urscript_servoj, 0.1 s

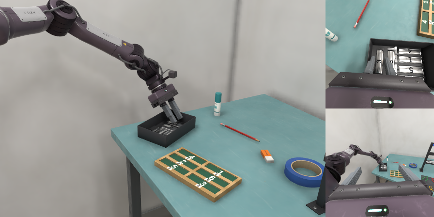R joints 60 42 -27 142 -53 5 -75, 314 68 1288, 9 98 -17, 99 -10 -2, 110. L joints 64 91 -106 57 -15 38 -109, 405 729 854, 60 -8 -80, -20 -98 -5, 28. Torso joints 737. Camera 821 -270 1375, -39 83 -41, 91 43 0
servoj([1.0485, 0.7287, -0.4723, 2.4758, -0.9271, 0.0949, -1.3066]) # right
rq_move(0) # right
servoj([1.1235, 1.5898, -1.8498, 0.9876, -0.2552, 0.6671, -1.9083]) # left
rq_move(190) # left
set_torso([0.737])

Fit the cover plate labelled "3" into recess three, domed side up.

servoj([1.0489, 0.7281, -0.4731, 2.4749, -0.9273, 0.0946, -1.3070]) # right
servoj([1.1187, 1.5818, -1.8540, 0.9808, -0.2432, 0.6671, -1.8999]) # left
